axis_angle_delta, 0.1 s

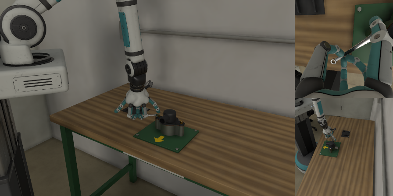R 443 116 70, 7 25 -97, -31 -92 -26, 8, tips 0 -12 132, 93 -30 143, 7 10 132, -7 10 132, -99 -32 141. Base. Camera 159 -820 546, 31 88 -37, 94 -34 -1

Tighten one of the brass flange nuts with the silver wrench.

position: -0.2 0.3 0.0; rotation: 0.68 -0.32 -0.66 1.3; gripper: 0.0; thumb: 0.0 0.3 -0.3; index: 0.0 0.0 0.0; middle: 0.0 -0.1 -0.1; ring: 0.0 -0.4 -0.2; little: -0.3 -0.1 -0.3
base: 0.0 0.0 0.0
